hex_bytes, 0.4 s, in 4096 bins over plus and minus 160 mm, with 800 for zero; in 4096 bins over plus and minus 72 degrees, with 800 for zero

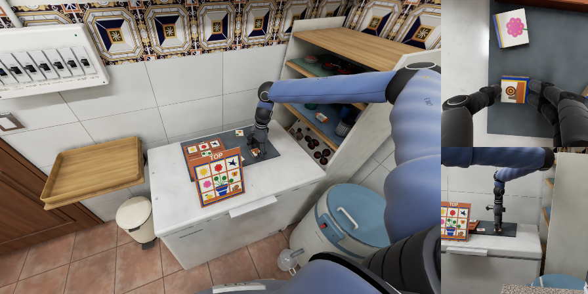R 200 728 682, 0 100 0, -37 0 93, 51, tips 0 -37 176, 15 37 178, -15 37 178. Base. Camera 763, 0 72 70, 100 0 0

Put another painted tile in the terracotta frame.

8927F86728017FF6DDC36800800800800800800800800800800800800
